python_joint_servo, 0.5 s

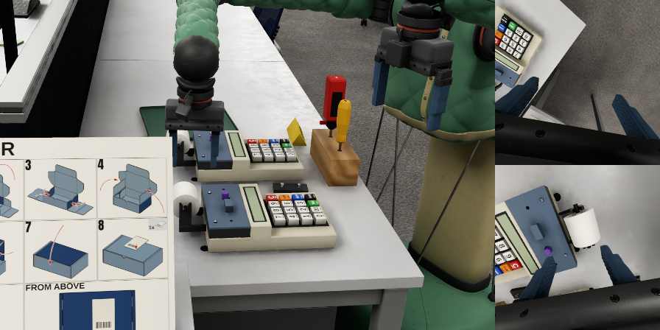R joints 98 12 -100 74 -81 83 1, 891 102 150, 1 -1 -100, 86 -50 1, 67. L joints 110 67 -91 103 -79 105 -142, 715 467 354, 0 0 -100, 0 100 0, 110. Torso joints 519. Base. Camera 1478 1146 711, -51 -74 -43, -84 55 5
right.servo_j([1.706, 0.206, -1.752, 1.284, -1.413, 1.456, 0.017])
right.gripper.move(0.067)
left.servo_j([1.917, 1.169, -1.581, 1.801, -1.373, 1.834, -2.484])
left.gripper.move(0.110)
torso.move(0.519)
base.move(0.000, 0.000, 0.000)

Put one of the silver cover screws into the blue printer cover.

right.servo_j([1.762, 0.364, -1.772, 1.640, -1.407, 1.424, 0.443])
right.gripper.move(0.020)
left.servo_j([1.917, 1.169, -1.581, 1.799, -1.373, 1.834, -2.487])
